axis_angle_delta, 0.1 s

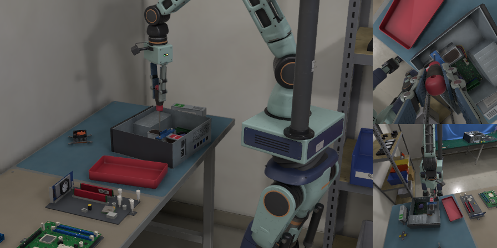R 478 109 260, 0 0 -100, 96 -28 0, 29. Base. Camera -775 1574 945, 56 -73 -38, -79 -61 0

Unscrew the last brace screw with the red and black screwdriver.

position: 0.0 0.0 -0.5; rotation: 0.05 -0.04 1.00 0.8; gripper: 1.9
base: 0.0 0.0 0.0
